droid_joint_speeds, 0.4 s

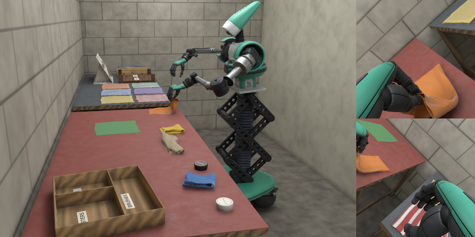R joints 109 110 -106 131 88 -44 -1, 403 -339 206, 15 11 -98, 91 37 18, 40, tips 15 19 124, 21 75 125, 4 74 125, -12 75 122, -27 77 110. L joints 58 27 -81 111 3 -78 78, 497 -25 89, 32 -3 -95, -94 11 -32, 0, tips 12 -38 126, 18 -51 126, 5 -51 126, -13 -47 122, -27 -49 110. Torso joints 279. Base. Camera 842 2333 641, -16 -95 -28, -99 16 0

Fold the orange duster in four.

[0.00, 0.00, 0.00, 0.00, 0.00, 0.00, 0.00, 0.58, 0.000, 0.000, 0.000, 0.000, 0.000, 0.000, 0.000, 0.000, 0.000, 0.000, 0.000, 0.000, 0.000, 0.000, 0.000, 0.21, -0.17, 0.18, -0.42, 0.70, 0.04, -0.36, 1.00, 0.000, 0.000, 0.000, 0.000, 0.000, 0.000, 0.000, 0.000, 0.000, 0.000, 0.000, 0.000, 0.000, 0.000, 0.000, -0.001, 0.000, 0.000, 0.000]
